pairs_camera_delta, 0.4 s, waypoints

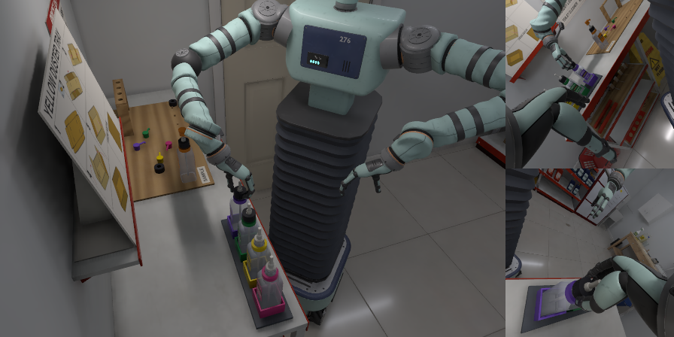R -36 62 1015, -2 76 65, 90 30 -31, 28, tips 12 20 104, 18 61 105, 3 60 105. L 294 59 1009, -1 76 65, 100 -1 4, 81, tips 13 10 103, 18 -89 104, 3 -90 105. Base. Camera 879, 1 -76 -65

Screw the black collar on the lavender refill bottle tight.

R: position x=+0 y=+0 z=+0 rotation rx=-0.8 ry=+30.6 rz=+25.7 grip=-13 thumb thumb_x=+2 thumb_y=+3 thumb_z=+0 index index_x=+0 index_y=-4 index_z=-1 middle middle_x=+0 middle_y=+1 middle_z=+0 | L: position x=+0 y=+0 z=+0 rotation rx=-0.1 ry=+0.0 rz=+0.0 | base forward=+0 left=+0 turn_left=+0.0
